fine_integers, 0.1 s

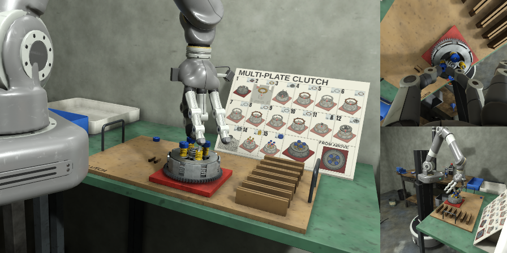R 503 62 135, 0 -1 -100, -36 -93 1, 6, tips 0 -16 176, 30 123 158, 0 14 178, -30 124 157. Camera -69 -545 360, 66 71 -25, 74 -66 7
50331,6175,13469,30838,-5702,14,649,0,-1566,17595,3034,12336,15826,0,1413,17780,-3035,12428,15741

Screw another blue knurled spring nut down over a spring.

50558,6232,13458,31327,1518,33,623,0,-1540,17558,3034,12536,15626,0,1313,17780,-3034,12418,15751
